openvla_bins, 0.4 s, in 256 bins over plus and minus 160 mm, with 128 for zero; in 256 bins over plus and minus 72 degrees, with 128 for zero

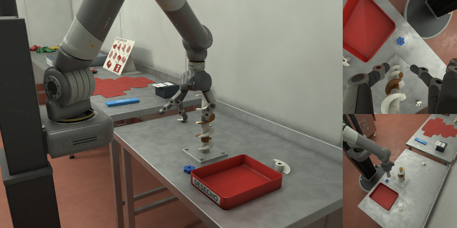R 88 6 1177, -1 94 34, -94 -12 31, 54, tips 0 -39 176, 30 123 159, 0 38 178, -30 123 159. Camera 610, -1 -94 -33

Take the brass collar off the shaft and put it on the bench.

147 58 149 129 156 139 90 128 128 128 128 128 128 128 128 128 128 128 128
